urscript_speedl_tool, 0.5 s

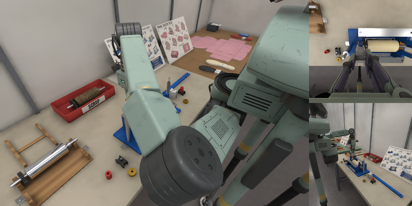R -66 396 460, 1 100 0, 60 0 80, 23. Base. Camera 1385, 2 65 76, 100 -3 0

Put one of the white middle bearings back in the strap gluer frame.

speedl(in_tool([0.000, 0.000, 0.018, 0.00, 0.00, 0.00]), a=5)
rq_move(226)
set_base([0.000, 0.000, 0.000])
